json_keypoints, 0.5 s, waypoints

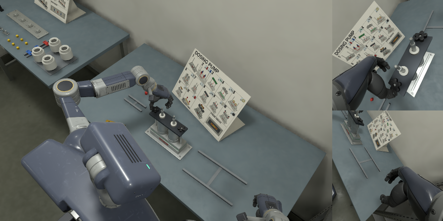R 374 -299 1115, 0 0 -100, 87 50 0, 43, tips 15 18 124, 23 76 125, 7 76 125, -10 40 66, -21 39 60. L 535 317 1052, -13 7 -99, -86 49 15, 65, tips 15 -3 124, 24 -82 125, 6 -82 125, -10 -40 66, -22 -39 59. Base. Camera -71 -271 2123, 45 41 -79, 67 -74 0
{"right": {"points": [374.5, -298.8, 1234.7, 346.6, -314.7, 1114.8, 401.3, -283.3, 1114.6], "thumb": [15.3, 17.9, 124.0], "index": [23.5, 75.9, 125.2], "middle": [6.6, 76.1, 125.4], "ring": [-9.9, 40.0, 66.0], "little": [-21.4, 38.9, 59.8]}, "left": {"points": [550.9, 308.6, 1170.4, 498.5, 337.6, 1058.1, 571.0, 296.1, 1045.4], "thumb": [15.0, -2.7, 124.1], "index": [24.1, -82.3, 125.0], "middle": [6.3, -82.1, 124.9], "ring": [-9.9, -40.2, 65.7], "little": [-21.7, -39.0, 59.4]}, "base": [0.0, 0.0, 0.000]}

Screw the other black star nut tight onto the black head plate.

{"right": {"points": [376.1, -298.7, 1234.5, 347.9, -314.5, 1114.6, 402.8, -282.9, 1114.3], "thumb": [15.5, 17.6, 124.0], "index": [23.5, 76.1, 125.2], "middle": [6.6, 75.9, 125.7], "little": [-21.2, 38.9, 59.9]}, "left": {"points": [551.6, 308.9, 1169.7, 508.3, 332.7, 1055.9, 562.3, 301.7, 1046.3], "thumb": [11.9, -27.3, 123.0], "index": [24.1, -82.1, 125.1], "middle": [5.8, -82.1, 124.9], "ring": [-9.9, -40.1, 65.7], "little": [-21.5, -39.0, 59.4]}}
